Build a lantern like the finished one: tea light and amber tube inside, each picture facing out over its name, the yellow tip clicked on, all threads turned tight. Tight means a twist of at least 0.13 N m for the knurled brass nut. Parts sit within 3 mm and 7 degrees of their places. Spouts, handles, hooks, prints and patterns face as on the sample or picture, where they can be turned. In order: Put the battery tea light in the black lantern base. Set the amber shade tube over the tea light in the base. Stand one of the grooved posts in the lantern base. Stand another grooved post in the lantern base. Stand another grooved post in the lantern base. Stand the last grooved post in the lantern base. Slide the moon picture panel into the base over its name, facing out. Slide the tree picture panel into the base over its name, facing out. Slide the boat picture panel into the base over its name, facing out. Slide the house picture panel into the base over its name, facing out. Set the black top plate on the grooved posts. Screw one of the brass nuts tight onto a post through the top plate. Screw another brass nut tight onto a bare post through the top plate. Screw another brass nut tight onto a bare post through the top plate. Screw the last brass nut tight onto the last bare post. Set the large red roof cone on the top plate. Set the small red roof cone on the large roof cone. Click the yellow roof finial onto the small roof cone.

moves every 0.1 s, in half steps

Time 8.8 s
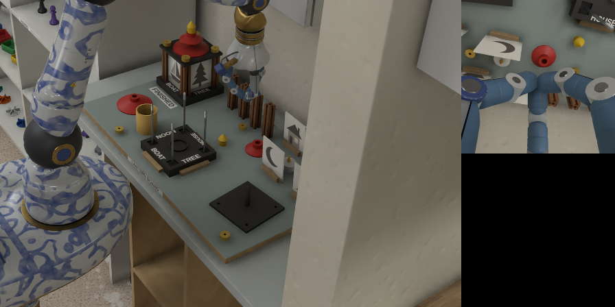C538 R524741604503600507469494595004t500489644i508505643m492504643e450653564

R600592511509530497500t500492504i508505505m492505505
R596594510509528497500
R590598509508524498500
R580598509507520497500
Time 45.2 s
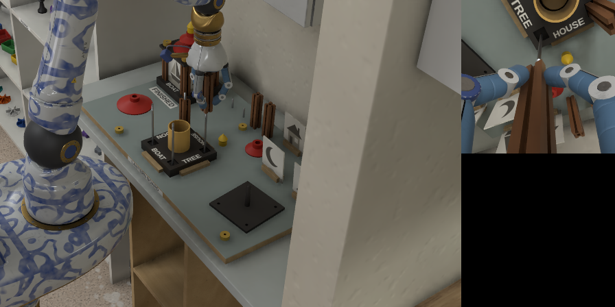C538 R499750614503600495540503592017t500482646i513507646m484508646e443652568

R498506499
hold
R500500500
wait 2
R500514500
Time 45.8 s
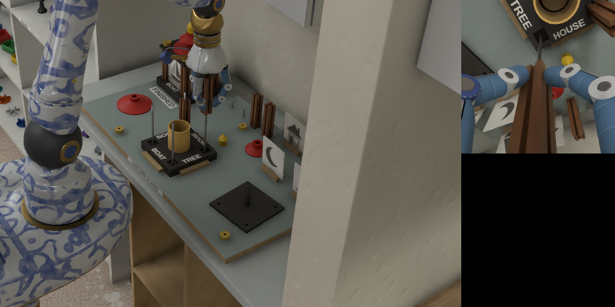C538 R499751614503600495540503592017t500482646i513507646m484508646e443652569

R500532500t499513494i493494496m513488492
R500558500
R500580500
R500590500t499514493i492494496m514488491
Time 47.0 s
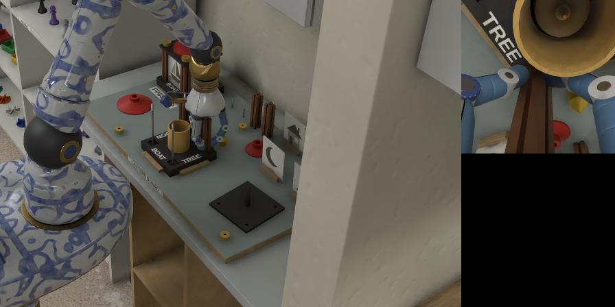C538 R499780614504600495540503592017t500482646i513507646m484508646e454659580

Rt499516492i491494495m516486489
Rt499513494i492494496m513489492
Rt500504498i497498499m504496498
Rt500499500i501500500m499500500
Rt500498500i501501500m499500500
R501500498t500498500i502501500m499501500
Rt500498500i502501500m498501500
Rt500495500i507504500m495503500
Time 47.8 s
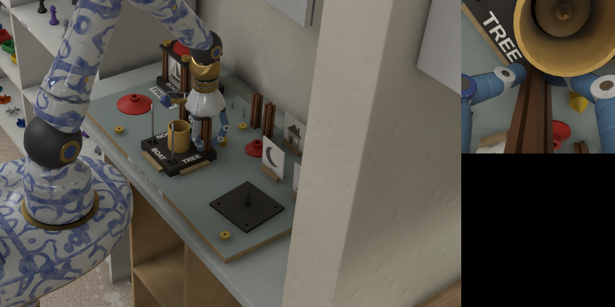C538 R499780614504600495540503592022t500479646i515508646m482510646e454659580

Rt500494500i507504500m495503500
Rt500496500i506504500
hold
R500498500m500501500
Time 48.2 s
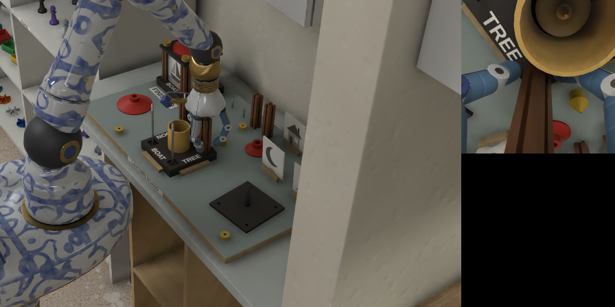C538 R499780614504600495540503592035t500474646i521512646m477512646e454659580

R500490500
R500478500
R500456500
R500434500
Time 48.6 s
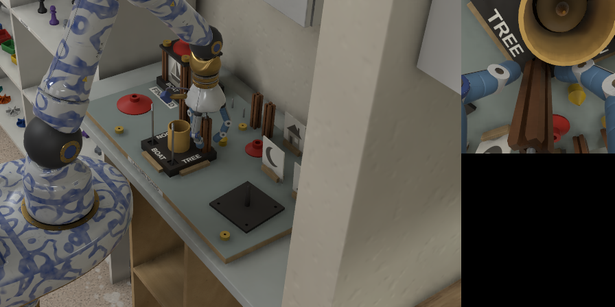C538 R499777614504600495540503592035t500474646i522512646m478513646e452657578

R500414500
R502404501
R513410513502492497500
R527422528507482493500
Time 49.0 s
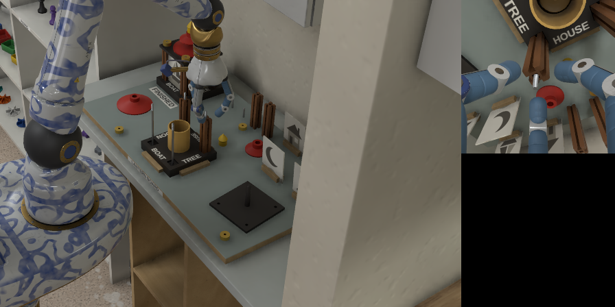C538 R500759615504600496539502592035t500474646i522513646m478513646e445653570

R551446553512472489500
R570466572515464484500
R581490584518458480500
R583506585517458478500e539524540
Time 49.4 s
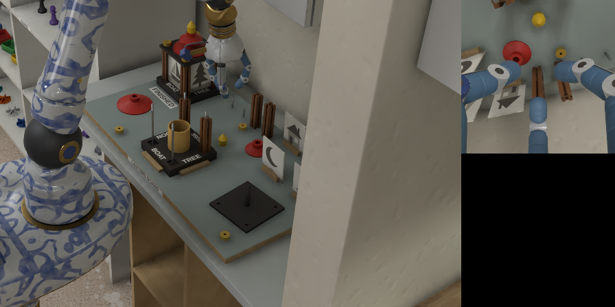C538 R511748627513599506518491598035t500474646i522513646m478513646e449655573

R581522581515462477500
R573534574513468480500
R556542556510480485500
R538546537505490492500
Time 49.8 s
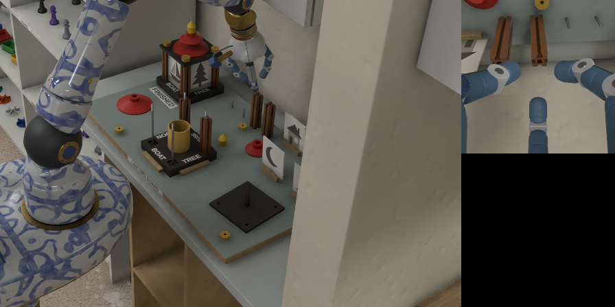C538 R527753643522595519491482598035t500474646i522513646m478513646e458662582

R518540519503496495500
R506530506
R500516500
hold
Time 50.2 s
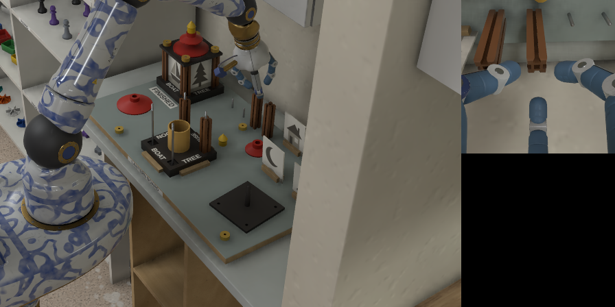C538 R530761647525594522488481597035t500474646i522513646m478513646e461665584

hold
hold
R498508499
R500522500
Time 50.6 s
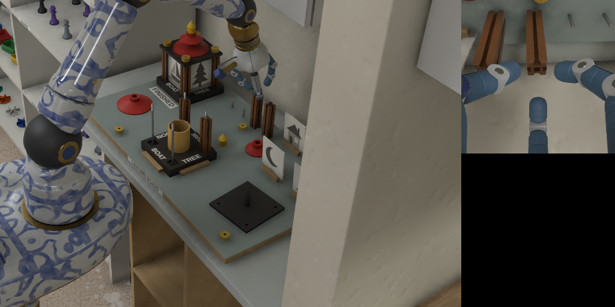C538 R530762647525594522488480597035t500474646i522513646m478513646e462665585

R500542500499500502500
R500556500494500506500
R502560501482500520500
R503560502471500534500
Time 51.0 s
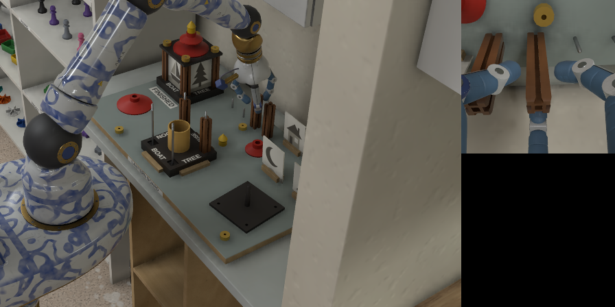C538 R530772647519597516489486598035t500474646i522513646m478513646e467670589

R505556503471500534500
R503550502476500525500
R500536500
R500524500
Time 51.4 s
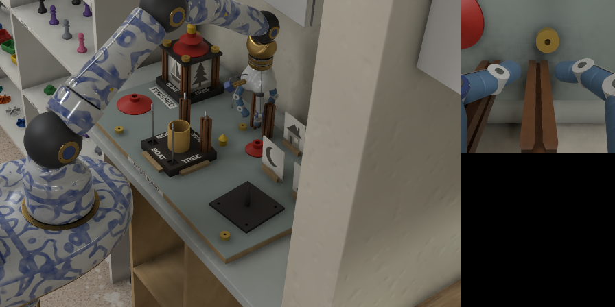C538 R530782647501600499490501600035t500474646i522513646m478513646e476684598

R500510500500500500500
hold
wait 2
Rt500502500i499499500m502499500
Rt500504500i497498500m504498500
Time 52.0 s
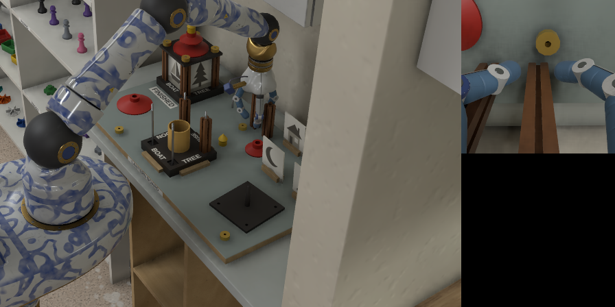C538 R530784647501600499490501600035t500474646i522512646m478513646e476685598

Rt500504500
Rt500504500i497498500m504498500
Rt500504500i497498500m504498500
Rt500504500i497498500m504498500
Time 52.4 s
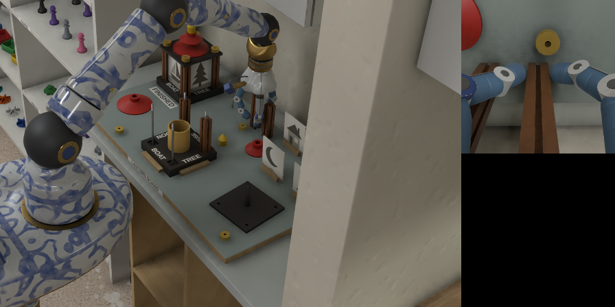C538 R530784647501600499490501600025t500479646i518510646m482510646e476685598

Rt500504500i497498500m504497500
Rt500499500i499500500m504497500
Rt500502499i497498499m503498498
Rt500509496i489494495m510494494
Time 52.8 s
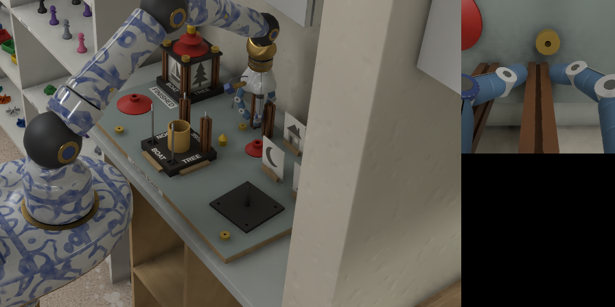C538 R530784647501600499490501600022t500480647i517510647m485508647e476685598

Rt500513494i486492492m513493492
Rt500511495
R500498500i488491493
R500488500
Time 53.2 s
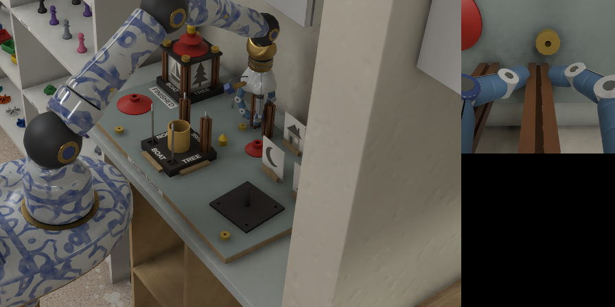C538 R530784647501600499490501600018t500483646i515510646m486508645e476685598

R498476499
R498462499m511494494
R497456498
R484468495
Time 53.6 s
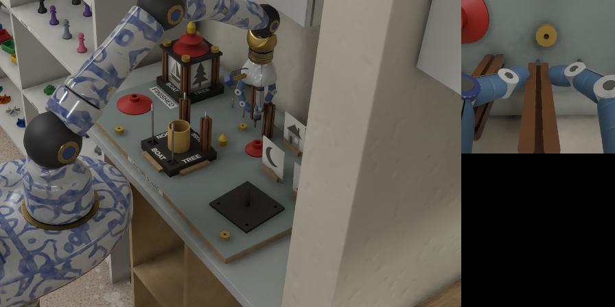C538 R530777647501600499490501600018t500483646i515509646m487508645e475682596

R466484490t500511495i487490493m512494494
R441488488t500512494i486489491m514493492
R417478488t500511495i487490493m512494494
R393462495
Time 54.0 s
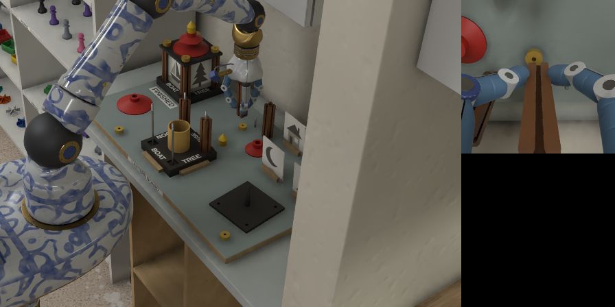C538 R519773645502600500491500600017t500483646i516509646m487508645e467673593

R381446499t500512494i485489491m513493493
R381430499t500514493i483488489m515491491
R388420491t500515493i482487488
R399410475m515491491
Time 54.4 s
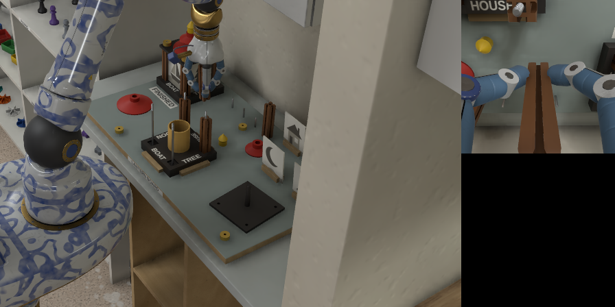C538 R495760644502600500491500600017t500483646i516509646m488508645e451660585

R409406457
R420408436
R430418421
R438434419
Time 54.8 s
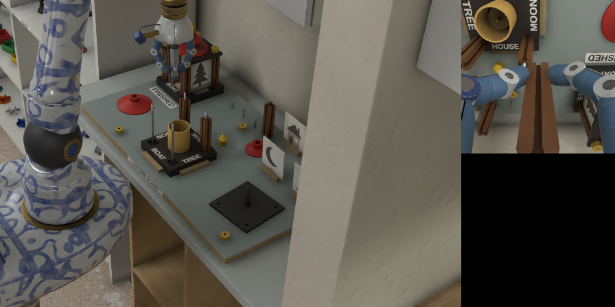C538 R478742631502600501491499600017t500483646i516509645m488508645e436651566

R443454427
R455478449
R468502469
R483532486t500512494i485488491m512493494
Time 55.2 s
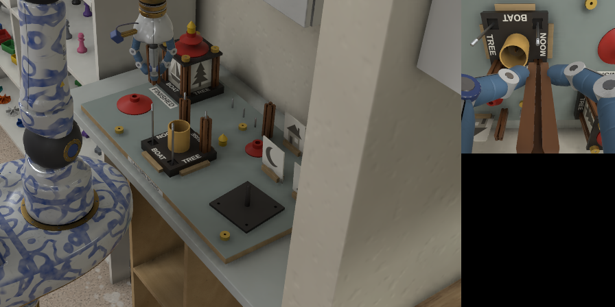C538 R469736620501600501491499600017t500483646i516509645m488508645e427649554

R493552496t500510495i488490493m509495496
R500550500
R500534500500498500500t500512494i486489491m511493494
R500516500t500514493i484487490m513492492
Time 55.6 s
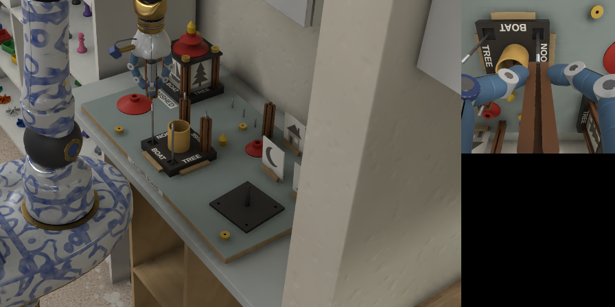C538 R468745619500600500491500600018t500482646i516509646m487508646e429649556

Rt500511495i488490493m509494495
R500500500m509495495
hold
R500500500
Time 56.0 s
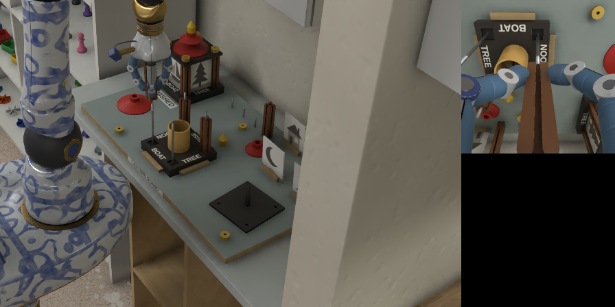C538 R468747619501600501490500599018t500482646i516508646m487508645e429649556

R502504501499502502500
R503506502495502504500
R503510502495502504500
R502510501498502503500
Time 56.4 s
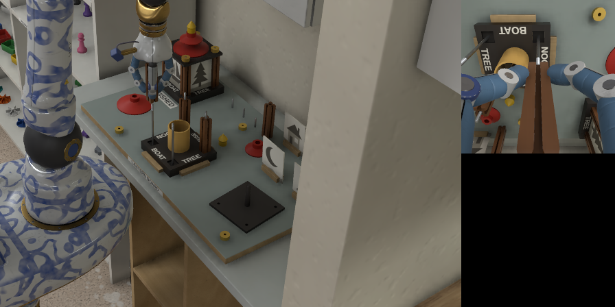C538 R468748619499600498491502600018t500482646i516508646m487508645e431649559

R500510500t501511495i488489492m508495496
R501510498
R500510500
R500510500
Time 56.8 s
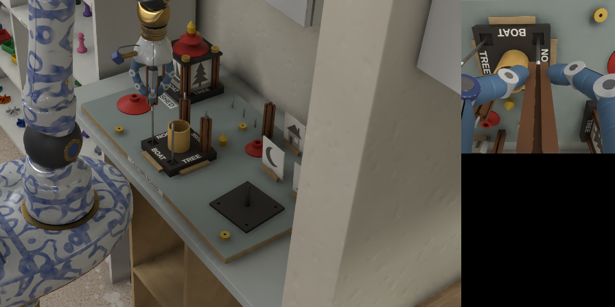C538 R468750619498600498492502600018t500482646i516508646m487508645e431649560

hold
hold
hold
R500514500
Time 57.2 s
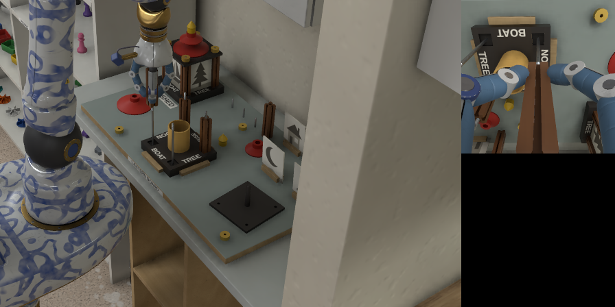C538 R468751619498600498492502600018t500482646i516508646m487508645e432649560

R500532500
R502558501
R500578500t501511495i487489492m507495496
R500588500t501512494i486489491m508494495
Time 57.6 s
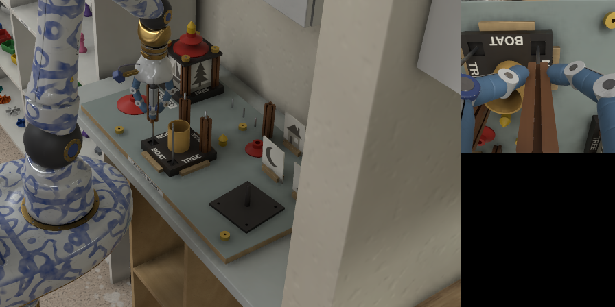C538 R468762619498600498492502600018t500482646i516508646m487508645e435650566

R500586500t501514493i484488490m510493494
R500568500t501515493i483487489m512492493
R498548499t501516492i482486488m513491492
R498530499t501516492
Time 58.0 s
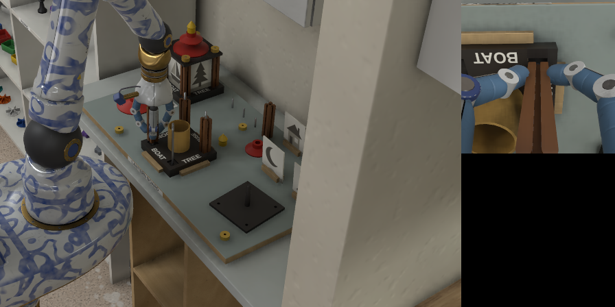C538 R468778619498600498491502600017t500482646i516508646m487507645e441653574

R500520500t501511495i487489492m506495497
Rt501511495m506496497
R501502498t501512495
Rt501512495
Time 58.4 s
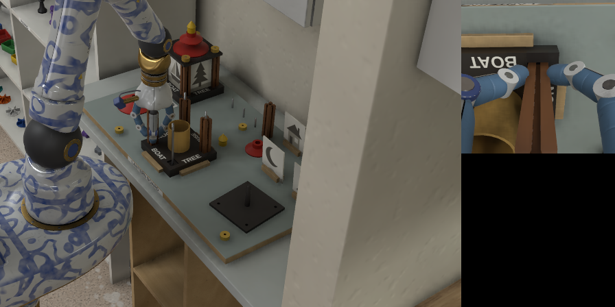C538 R468779619498600498491502600018t500482646i516508646m487507646e443654576

R500500500
Rt501509496i490492494m505497498
Rt500503498i497497498m502499499
Rt500499500i501500500m499500500
Rt500499500i501500500m499501500
Rt500498500i501501500m498501500
Rt500498500i502501500m498501500
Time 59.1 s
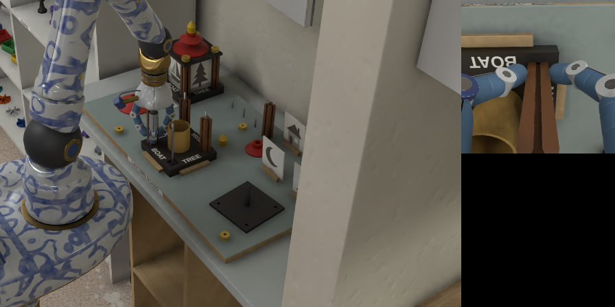C538 R468779619498600498492502600021t500480646i518509646m486508646e443654576

Rt500494500i505503500m494504500
Rm493504500
hold
hold
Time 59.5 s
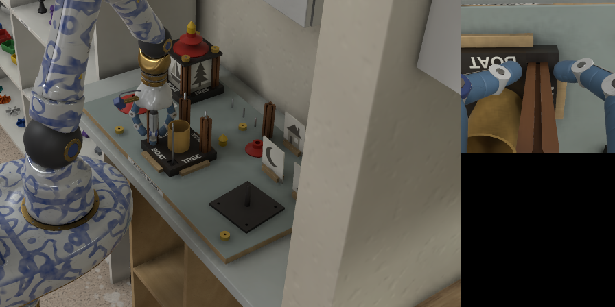C538 R468780619498600498492502600034t500474646i522512646m479512646e443654576

R500498500m498501501
R500490500
R500478500
R500458500
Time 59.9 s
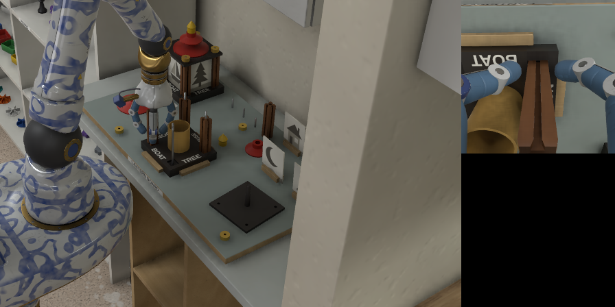C538 R468777619498600498492502600036t500474646i523513646m477513647e442654574

R500438500
R501416498
R503400499
R518394505502500497500
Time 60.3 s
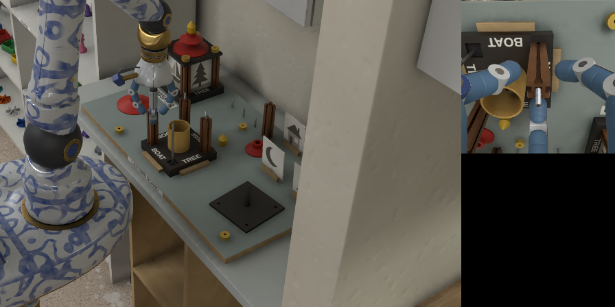C538 R468761619498600498492501600036t500474646i523513646m477513647e435650565

R539400509504500493500
R573422517507500490500
R600446522509500487500
R618472527510498485500
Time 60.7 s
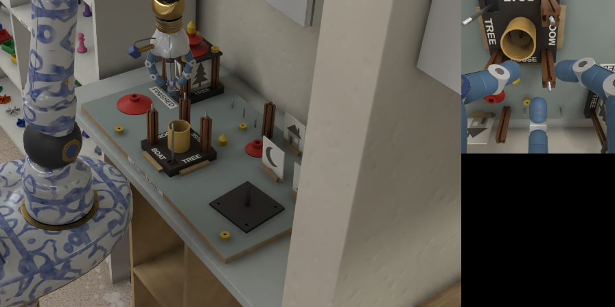C538 R482744623505600503492497600036t500474646i523513646m477513647e434650561

R624492529511498483500
R626508527514500483500
R626518527515500481500
R623526528513500480500e551524546
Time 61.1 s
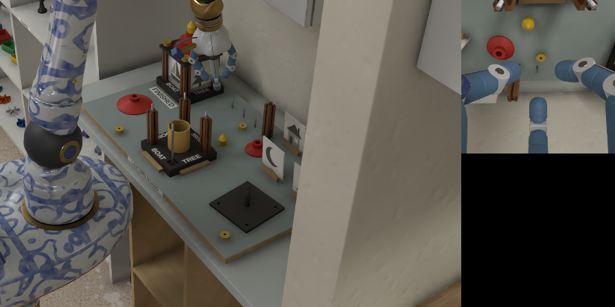C538 R504744629514598511490491599036t500474646i523513646m477513647e444653569

R621534527512500482500
R613540528510500485500
R603544522508500488500
R577548517505500492500
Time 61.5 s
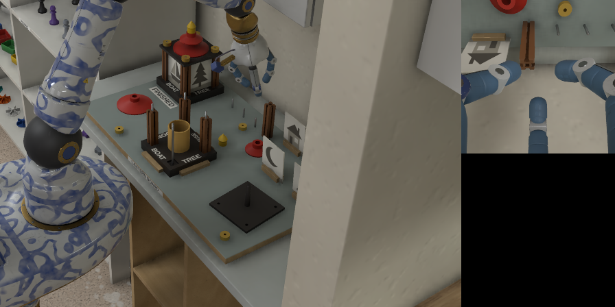C538 R531752635525595518489485598036t500474646i523513646m477513647e456660578

R552546512
R526538508
R509530501
R501516498
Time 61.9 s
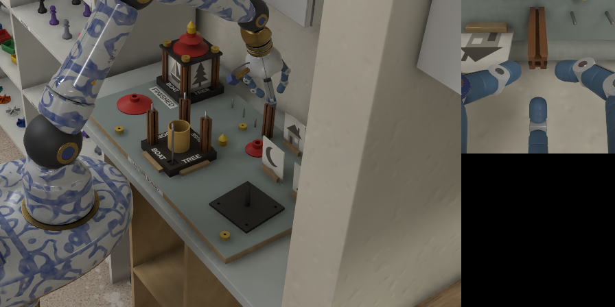C538 R538760637526595519488484598036t500474646i523513646m477513647e463664582

R498506499
hold
hold
R500508500
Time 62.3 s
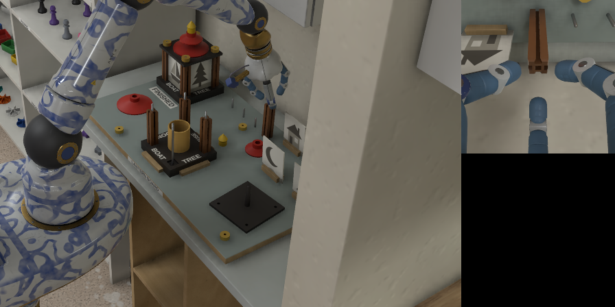C538 R538761637527594519488484598036t500474646i523513646m477513647e463664582

R500520500
R500540500501500503500
R500556500497500505500
R502562501484500521500
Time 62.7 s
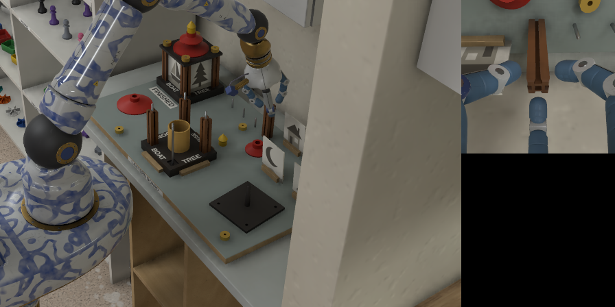C538 R538768637525595518488484598036t500474646i523513646m477513647e466667584

R503560502473500535500
R505556503474500536500
R503548502480500527500
R500536500490500515500
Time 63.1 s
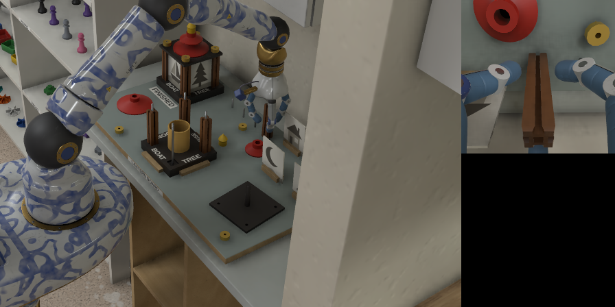C538 R538780637503600501490500600036t500474646i523513646m477513647e477681593

R500524500497500505500
hold
R500502500
hold
hold
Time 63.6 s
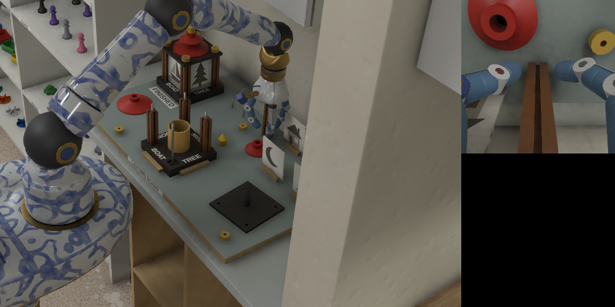C538 R538783637501600499490501600036t500474646i523513646m477513647e479684594

Rt500504500i496499500m504497500
hold
Rt500504501i497498501m505497500
Rt500504501i497498501m505498500
